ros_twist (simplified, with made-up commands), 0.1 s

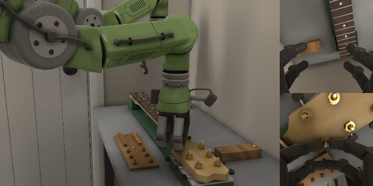R 393 -35 914, 0 0 -100, -51 -86 0, 7, tips 17 -12 131, 18 11 131, -18 5 129, -18 -5 129. L 482 412 1015, 0 0 -100, -97 26 0, 66, tips 19 41 146, 18 -41 146, -18 -41 146, -18 41 146. Base. Camera 159 -706 1222, 22 94 -24, 97 -23 0

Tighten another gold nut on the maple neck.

right_twist: {linear: {x: 0.000, y: 0.000, z: 0.000}, angular: {x: 0.00, y: 0.00, z: 0.00}}
right_gripper: {position: 0.000}
right_thumb: {thumb_x: 0.003, thumb_y: -0.040, thumb_z: 0.040}
right_index: {index_x: 0.000, index_y: 0.052, index_z: 0.061}
right_middle: {middle_x: 0.000, middle_y: 0.049, middle_z: 0.050}
right_ring: {ring_x: 0.000, ring_y: -0.040, ring_z: 0.040}
left_twist: {linear: {x: 0.000, y: 0.000, z: 0.000}, angular: {x: 0.00, y: 0.00, z: 0.00}}
left_gripper: {position: 0.066}
left_thumb: {thumb_x: 0.000, thumb_y: 0.000, thumb_z: 0.000}
left_index: {index_x: 0.000, index_y: 0.000, index_z: 0.000}
left_middle: {middle_x: 0.000, middle_y: 0.000, middle_z: 0.000}
left_ring: {ring_x: 0.000, ring_y: 0.000, ring_z: 0.000}
cmd_vel: {linear: {x: 0.000, y: 0.000}, angular: {z: 0.00}}
